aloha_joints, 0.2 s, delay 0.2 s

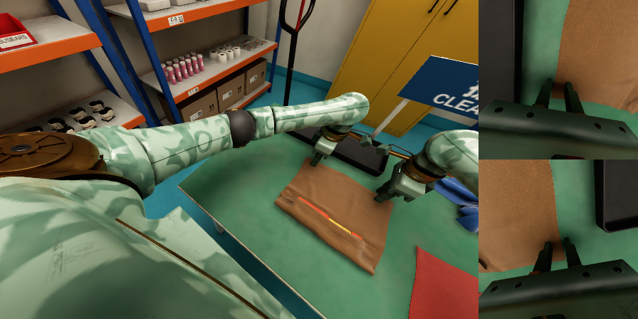R joints 84 22 -77 68 109 -110 -11, 604 -152 813, -2 0 -100, 100 1 -2, 24. L joints 78 5 -63 57 99 -120 -3, 603 55 813, -3 0 -100, -100 -2 3, 25. Torso joints 241. Base. Head 40 53. Camera 165 48 1267, 47 39 -80, 64 -77 0
[1.366, 0.082, -1.092, 1.000, 1.720, -2.101, -0.053, 0.23, 1.471, 0.387, -1.342, 1.186, 1.901, -1.916, -0.191, 0.22, 0.241, 0.000, 0.000, 0.000, 0.693, 0.920]

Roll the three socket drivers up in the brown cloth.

[1.362, 0.083, -1.092, 1.003, 1.715, -2.096, -0.054, 0.19, 1.469, 0.382, -1.346, 1.179, 1.904, -1.921, -0.190, 0.19, 0.241, 0.000, 0.000, 0.000, 0.693, 0.920]
